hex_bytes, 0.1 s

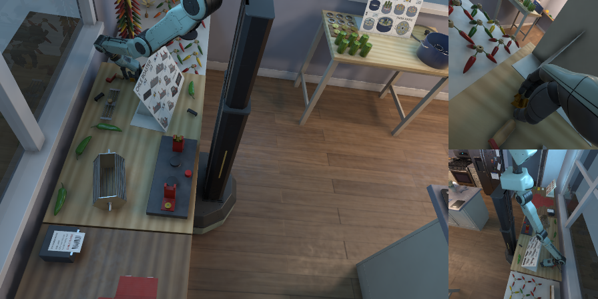R -331 1329 1381, 0 100 -1, 100 0 7, 40, tips 19 27 149, 30 86 150, 8 86 149, -13 48 80. Base. Camera 1352, 12 81 57, 99 -15 0

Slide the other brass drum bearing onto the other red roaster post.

800800800800800800B918008268008007CE8008007CD800800800800800800800
